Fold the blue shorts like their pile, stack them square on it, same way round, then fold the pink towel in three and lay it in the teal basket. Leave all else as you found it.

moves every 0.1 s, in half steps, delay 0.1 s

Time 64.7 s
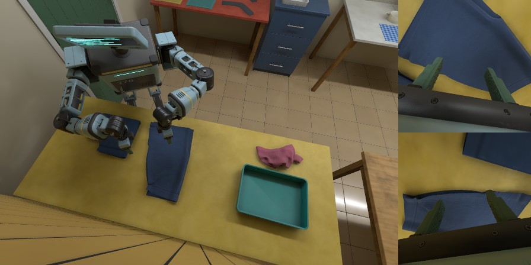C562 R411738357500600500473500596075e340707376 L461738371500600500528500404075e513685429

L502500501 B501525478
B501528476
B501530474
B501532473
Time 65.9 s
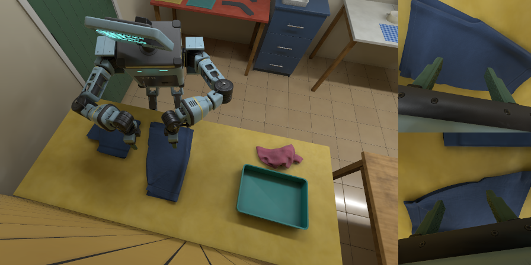C562 R418738363500600500498500600075e356707401 L471738365500600500503500400075e537685406

B501538468
B502537469
B502535469
B501534470
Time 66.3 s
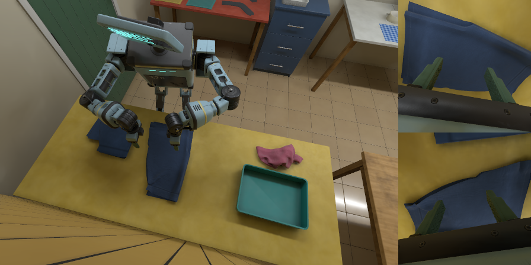C562 R423738366500600500509500600075e363707409 L475738361500600500492500400075e544685396

B501533472
B501531474
B501529475
B501527477
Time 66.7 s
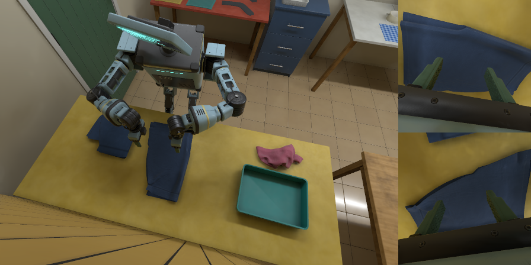C562 R425738367500600500516500599075e370707415 L477738359500600500484500401075e549685387

B501524480
B501521482
B500518484
B500515486
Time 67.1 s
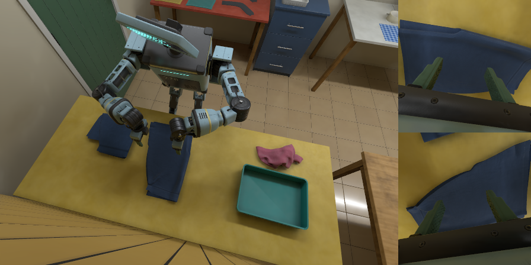C562 R428738368500600500522500597075e375707419 L479738356500600500478500402075e552685381

B500513489
B500510492
B500506495
hold
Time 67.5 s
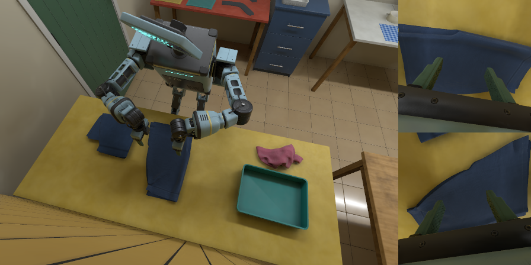C562 R429738368500600500526500597075e378707421 L480738355500600500475500403075e553685378

hold
hold
hold
hold
